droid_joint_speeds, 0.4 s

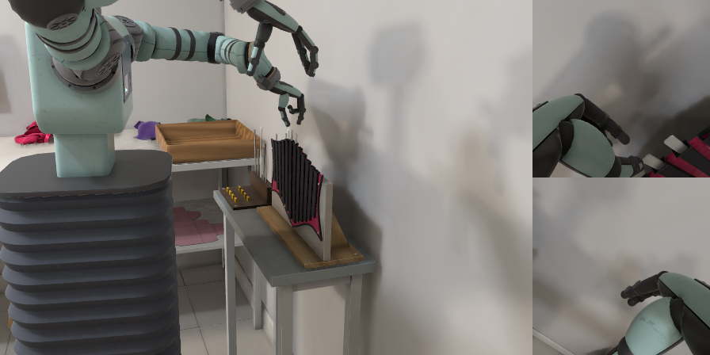R joints 134 113 -108 133 -114 85 -159, 359 -336 483, 0 0 -100, 100 0 0, 81, tips 13 -10 103, 18 89 104, 3 90 105. L joints 71 51 -68 120 79 -115 133, 474 135 299, 9 2 -100, -96 -25 -9, 9, tips 13 -24 104, 13 -55 106, 5 -36 62. Torso joints 363. Base. Camera 201 -1249 581, 14 95 -29, 99 -15 0

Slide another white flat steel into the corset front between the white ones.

[0.00, 0.00, 0.00, 0.00, 0.00, 0.00, 0.00, 0.00, 0.000, 0.000, 0.000, 0.000, 0.000, 0.000, 0.000, 0.000, 0.000, -0.20, 0.51, 0.22, 0.07, -0.11, 0.45, -0.57, 0.89, 0.000, 0.000, 0.000, 0.000, 0.000, 0.000, 0.000, 0.000, 0.000, 0.000, 0.000, 0.000, 0.000]
